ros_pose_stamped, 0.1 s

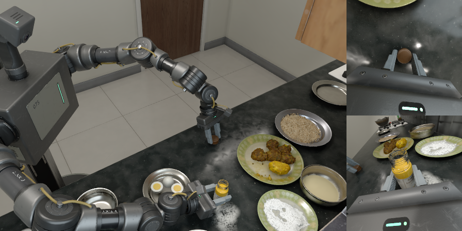R 808 -150 45, 76 60 -26, 62 -78 0, 41. L 756 120 18, 27 -20 -94, -60 -80 0, 38. Camera 743 -686 846, -15 73 -67, 98 20 1
right_pose: {position: {x: 0.8085, y: -0.1504, z: 0.0448}, orientation: {x: -0.750, y: -0.260, z: -0.574, w: 0.201}}
right_gripper: {position: 0.0413}
left_pose: {position: {x: 0.7563, y: 0.1200, z: 0.0178}, orientation: {x: 0.935, y: -0.312, z: 0.162, w: 0.054}}
left_gripper: {position: 0.0379}

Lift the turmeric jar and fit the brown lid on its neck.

right_pose: {position: {x: 0.8083, y: -0.1498, z: 0.0480}, orientation: {x: -0.750, y: -0.260, z: -0.575, w: 0.200}}
right_gripper: {position: 0.0313}
left_pose: {position: {x: 0.7561, y: 0.1199, z: 0.0215}, orientation: {x: 0.934, y: -0.312, z: 0.163, w: 0.054}}
left_gripper: {position: 0.0278}
